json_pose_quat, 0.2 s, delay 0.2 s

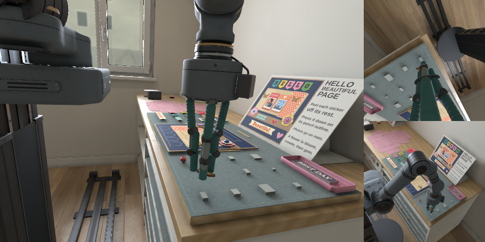R 355 -242 74, 0 0 -100, -97 -23 0, 22. Base. Camera 218 -561 251, 26 93 -25, 97 -25 7
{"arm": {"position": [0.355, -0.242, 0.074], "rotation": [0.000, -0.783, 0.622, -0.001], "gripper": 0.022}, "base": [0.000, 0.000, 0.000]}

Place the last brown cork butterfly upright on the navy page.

{"arm": {"position": [0.375, -0.126, 0.077], "rotation": [0.002, -0.954, 0.301, 0.002], "gripper": 0.017}}
